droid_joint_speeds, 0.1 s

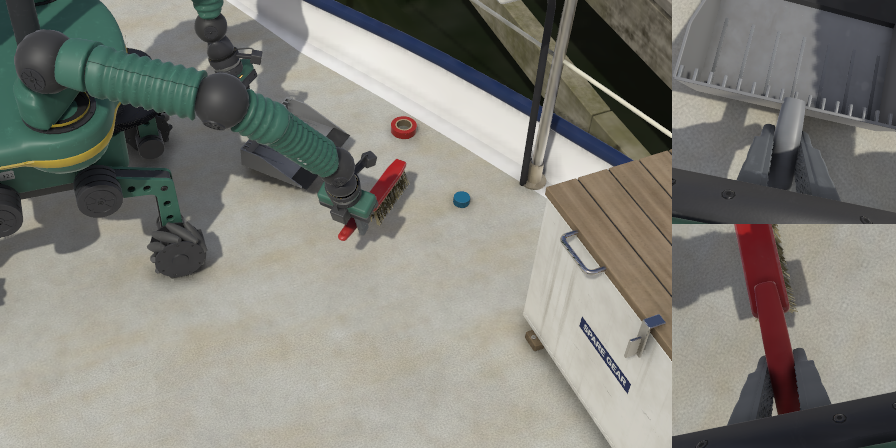R joints 35 88 31 68 -29 23 -52, 601 -270 90, 24 24 -94, 71 -71 0, 22. L joints 10 76 12 105 -18 -14 -36, 468 123 73, 24 -24 -94, -71 -71 0, 22. Torso joints 85. Base. Camera 119 -1743 1736, 20 66 -73, 96 -28 0

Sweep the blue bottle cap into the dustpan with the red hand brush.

[0.00, 0.01, 0.00, -0.01, 0.00, 0.01, 0.00, 1.00, 0.00, 0.01, 0.00, -0.01, 0.00, 0.01, 0.00, 1.00, 0.000, 0.207, -0.220, 0.15]
